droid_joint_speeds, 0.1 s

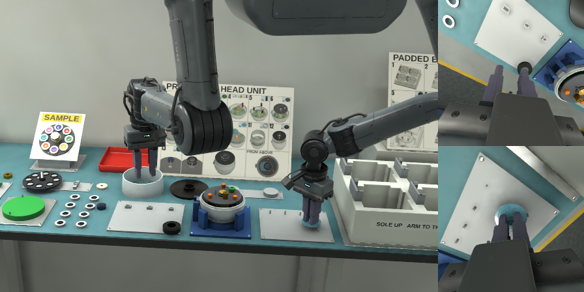R joints -18 28 -49 96 -4 -66 122, 152 -151 35, 0 -6 -100, -90 -43 2, 11. L joints -26 -4 8 113 -9 -87 4, 276 272 157, 0 0 -100, 7 -100 0, 27. Torso joints 690. Base. Camera -968 487 780, 87 -29 -40, -30 -95 4

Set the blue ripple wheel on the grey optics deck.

[-0.04, 0.00, 0.02, 0.33, 0.02, -0.31, -0.02, 0.91, 0.00, 0.00, 0.01, 0.00, 0.00, 0.00, 0.00, 0.71, 0.001, 0.000, 0.000, 0.00]
